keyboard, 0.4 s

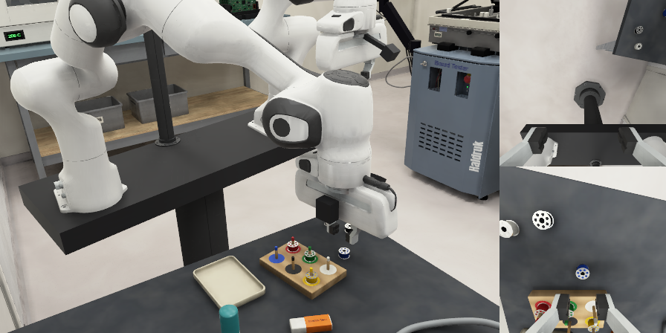R 137 459 696, 0 100 0, 64 0 -77, 29. L 213 261 1006, 0 100 0, -77 0 -64, 80. Camera 516, -3 42 91, 100 6 0

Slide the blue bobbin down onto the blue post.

R> d5 f8 w5 L> d1 w1
